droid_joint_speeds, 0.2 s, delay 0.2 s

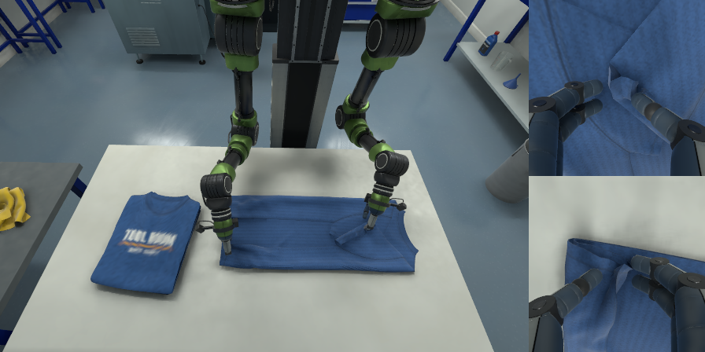R joints 10 -2 115 18 -68 155, 534 -261 835, 15 0 -99, -95 -26 -14, 30, tips 0 -24 146, 12 23 147, -12 23 147. L joints 9 -17 130 21 -68 150, 433 236 838, 15 0 -99, 93 -34 14, 30, tips 0 24 145, 12 -23 147, -12 -22 147. Torso joints 581. Base. Camera 844 -125 1677, -58 -2 -81, -3 100 0

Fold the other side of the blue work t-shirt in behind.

[-0.01, 0.15, -0.16, -0.05, -0.32, 0.07, 0.76, 0.000, 0.000, 0.000, 0.000, 0.000, 0.000, 0.000, 0.000, 0.000, -0.03, 0.16, -0.13, -0.07, -0.35, 0.11, 0.76, 0.000, 0.000, 0.000, 0.000, 0.000, 0.000, 0.000, 0.000, 0.000, 0.000, 0.000, 0.000, 0.00]
